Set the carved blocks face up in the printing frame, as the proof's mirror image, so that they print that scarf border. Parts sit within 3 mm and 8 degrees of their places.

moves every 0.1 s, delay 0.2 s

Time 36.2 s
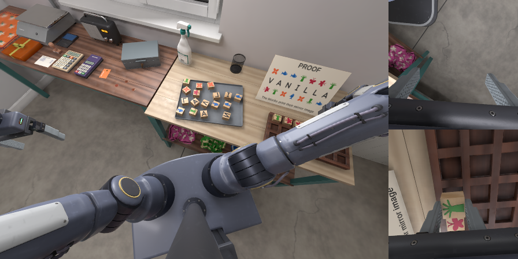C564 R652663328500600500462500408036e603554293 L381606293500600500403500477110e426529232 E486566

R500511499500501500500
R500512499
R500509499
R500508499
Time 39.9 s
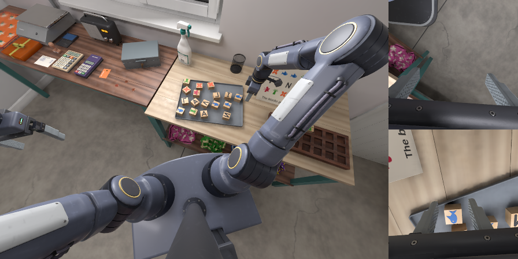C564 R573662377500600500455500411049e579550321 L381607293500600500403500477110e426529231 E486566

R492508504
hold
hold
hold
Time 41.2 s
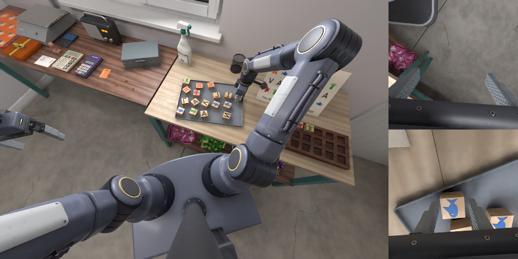C564 R567672380500600500455500411049e577556328 L381607293500600500403500477110e426529231 E486566

hold
hold
R500494499501500500493
R500484499
R501474499
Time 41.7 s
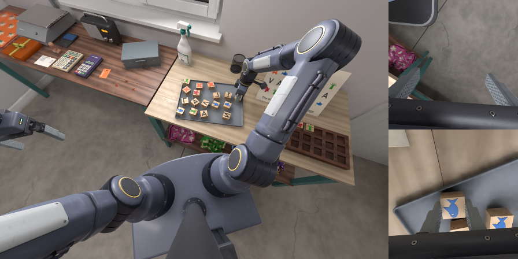C564 R567672380500600500455500411036e577556328 L381607293500600500403500477110e426529231 E486566

R502470499
R509473495
R519480489
R532488481
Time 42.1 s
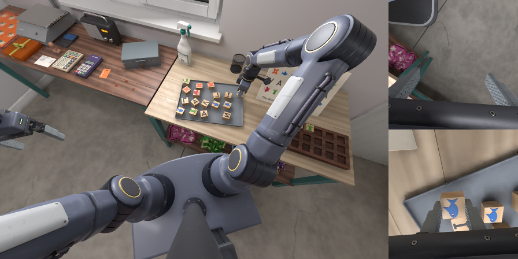C564 R569662379500600501455501411036e577550322 L381607293500600500403500477110e426529231 E486566

R543495475499499500500
R551499471
R556500468500499500500
R558500467500499500500
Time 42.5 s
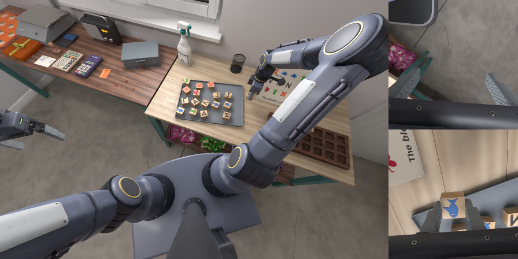C564 R584659370500600500456500410036e582547313 L381607293500600500403500477110e426529231 E486566

R558499467500498500500
R559499466
R559499466
R560500466500499499500
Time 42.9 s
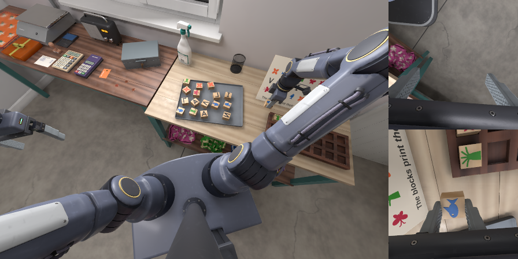C564 R605659358499600500458500409036e587546306 L381606293500600500403500477110e426529232 E486566

R559500466
R557500467500499500500
R559499466500499500500
R559499466
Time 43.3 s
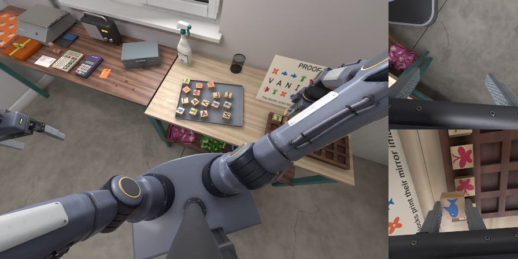C564 R628659344500600500458500409036e593547299 L381606293500600500403500477110e426529232 E486566

R557500467500498499500e522516487
R552501469
R545503473
R532505482
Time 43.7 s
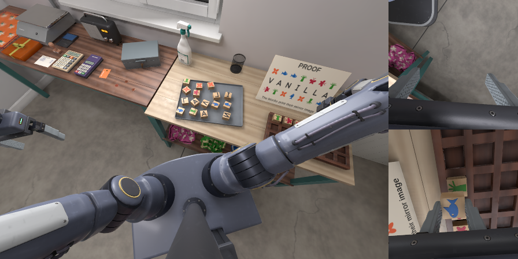C564 R655659329500600500460500408036e603554293 L381606293500600500403500477110e426529232 E486566

R521508488500499500500
R511507494
R504504497
hold
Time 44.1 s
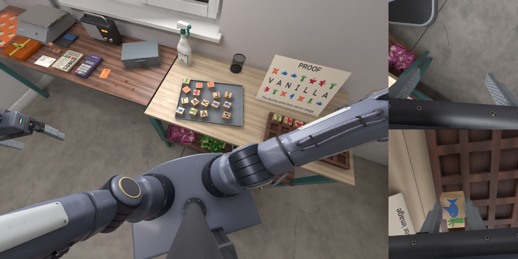C564 R664662323499600500461500408036e607558292 L381606293500600500403500477110e426529232 E486566

hold
hold
R499505500
R499511501500501500500
R499513500
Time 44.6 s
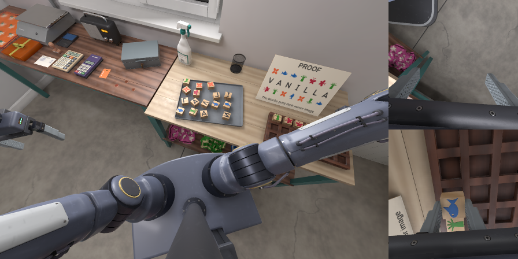C564 R665663323500600500461500408036e608559292 L381606293500600500403500477110e426529232 E486566

R500510500
R499509499
R499509500
R499506500
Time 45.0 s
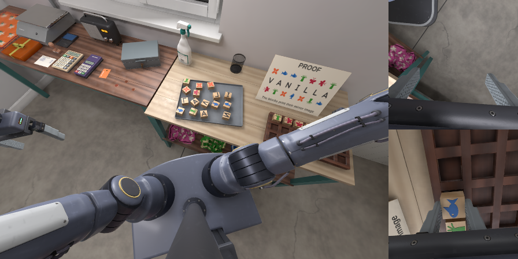C564 R665668323500600500461500408036e610562293 L381606293500600500403500477110e426529232 E486566

R500504500500500500510
R499501499500500500506
hold
hold
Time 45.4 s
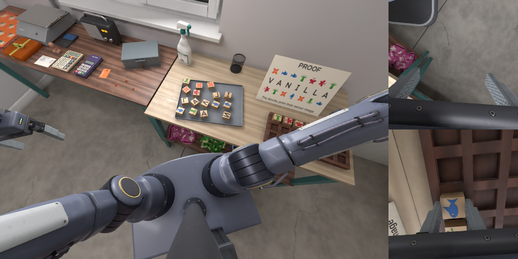C564 R665670323500600500461500408036e611563293 L381606293500600500403500477110e426529232 E486566

R500498500
R500490500
R499480500
R494476501
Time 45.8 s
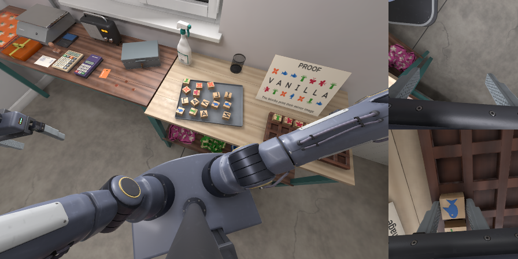C564 R664670323500600500461500408042e610563293 L381606293500600500403500477110e426529232 E486566

R487477504500500500507
R474483509
R461489513500501500500
R447495518
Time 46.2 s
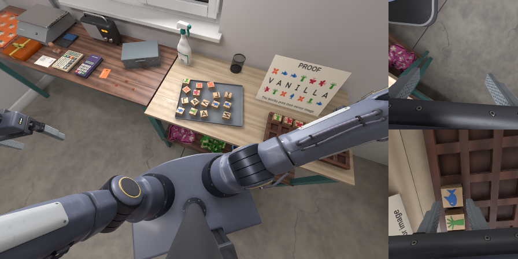C564 R662662324500600500461500408042e607558292 L381606293500600500403500477110e426529232 E486566

R439499521500501500500
R435500523500501500500
R435500523500502500500
R434500523
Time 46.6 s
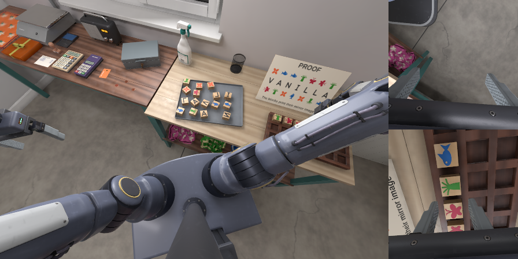C564 R640660333500600500459500409049e596547294 L381606293500600500403500477110e426529232 E486566

R434500523500501500500
R434500523500501501500
R436500523500502501500
R437501523
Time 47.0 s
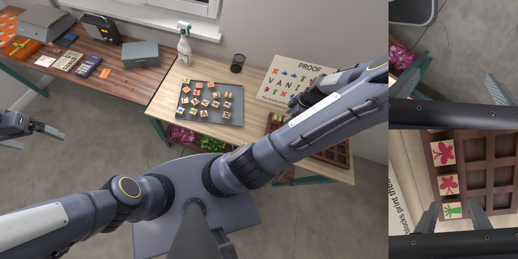C564 R613660343501600500458500409049e588542298 L381606293500600500403500477110e426529232 E486566

R435501523500502500500
R434501523
R435500522501502500500
R435500523
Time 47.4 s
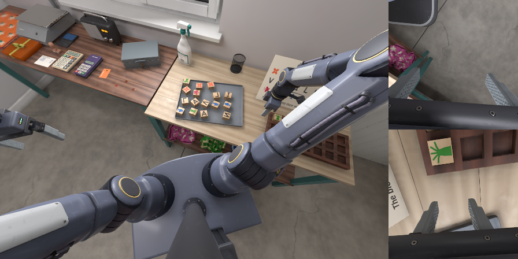C564 R591661352500600499456500410049e584542302 L381606293500600500403500477110e426529232 E486566

R437501522500502501500
R446504519
R455507516
R467510511501501500500
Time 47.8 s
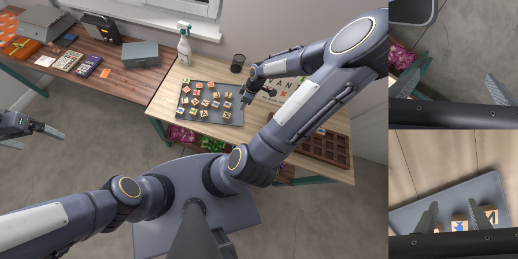C564 R562661363500600500454500411049e575544315 L381606293500600500403500477110e426529231 E486566

R478511507
R491507502
R497503501
hold
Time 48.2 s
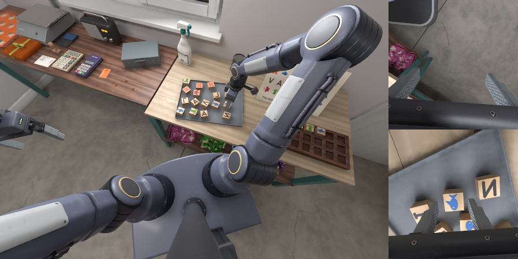C564 R550665367500600500453500412049e571547321 L381606293500600500403500477110e427529231 E486566

hold
R501499499
hold
R501505499
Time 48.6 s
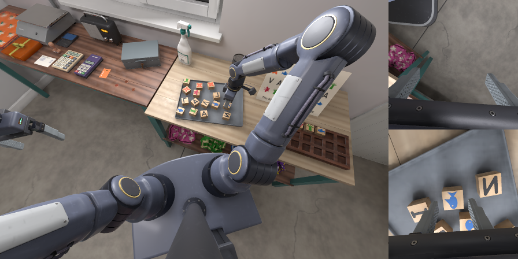C564 R549666367500600500453500412049e571547322 L381606293500600500403500477110e427529231 E486566

R500516498
R501520498
R500513499
R501505499500500500482
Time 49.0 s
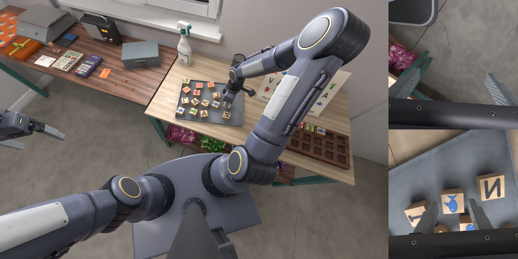C564 R549671367500600500453500412049e571550325 L381606293500600500403500477110e426529231 E486566

hold
hold
R500499500
hold
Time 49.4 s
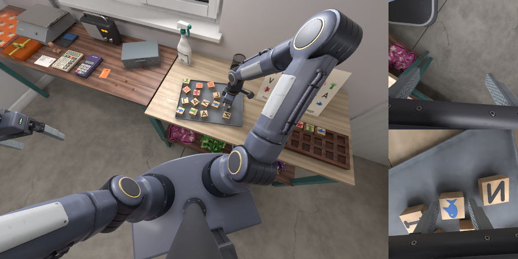C564 R550672367500600500453500412049e570550326 L381606293500600500403500477110e427529231 E486566

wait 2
R500499499500500500493
R500494499
R500484499
R501474499
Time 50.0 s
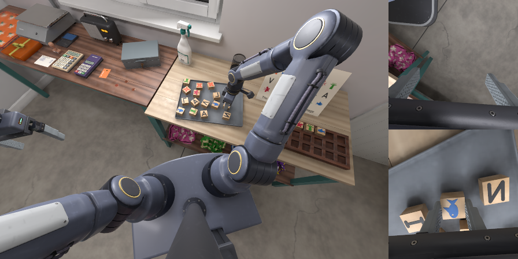C564 R550672367500600500453500412036e570550325 L381606293500600500403500477110e426529231 E486566

R503470498
R509473496
R520481492
R534489488500499501500
